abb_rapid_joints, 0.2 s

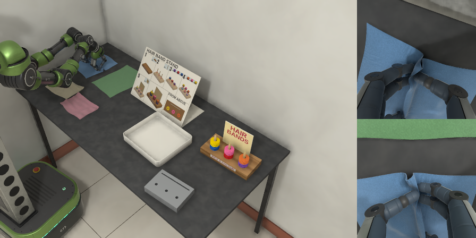R joints -22 46 53 -20 -67 -146, 740 11 792, -3 1 -100, -99 16 4, 0, tips 0 -4 136, 12 11 142, -12 10 141. L joints -8 41 63 -8 -66 -168, 757 136 791, -3 0 -100, 100 5 -3, 0, tips 0 4 135, 12 -11 142, -12 -11 141. Torso joints 490. Base. Camera -587 -1556 2214, 59 42 -69, 58 -82 0
T_ROB_R: MoveAbsJ [-22.1,46.4,53.1,-20.4,-66.9,-146.1], vmax, fine, tool0;
T_ROB_R: g_MoveTo 0.0;
T_ROB_R: Set_thumb [0.0,-4.3,135.8];
T_ROB_R: Set_index [11.5,11.1,141.6];
T_ROB_R: Set_middle [-11.5,9.8,141.2];
T_ROB_L: MoveAbsJ [-8.2,41.2,62.6,-7.7,-66.2,-168.0], vmax, fine, tool0;
T_ROB_L: g_MoveTo 0.0;
T_ROB_L: Set_thumb [0.0,3.6,135.3];
T_ROB_L: Set_index [11.5,-11.0,141.5];
T_ROB_L: Set_middle [-11.5,-10.6,141.1];
Set_torso [489.5];
Set_base [0.0,0.0,0.0];

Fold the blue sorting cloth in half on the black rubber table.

T_ROB_R: MoveAbsJ [-21.9,46.9,51.9,-20.3,-66.3,-146.1], vmax, fine, tool0;
T_ROB_R: g_MoveTo 30.5;
T_ROB_R: Set_thumb [0.0,-28.3,145.8];
T_ROB_R: Set_index [11.5,27.1,146.6];
T_ROB_R: Set_middle [-11.5,26.8,147.2];
T_ROB_L: MoveAbsJ [-8.2,41.7,61.5,-7.7,-65.7,-167.9], vmax, fine, tool0;
T_ROB_L: g_MoveTo 29.2;
T_ROB_L: Set_thumb [0.0,27.6,145.3];
T_ROB_L: Set_index [11.5,-26.9,146.5];
T_ROB_L: Set_middle [-11.5,-26.6,146.1];
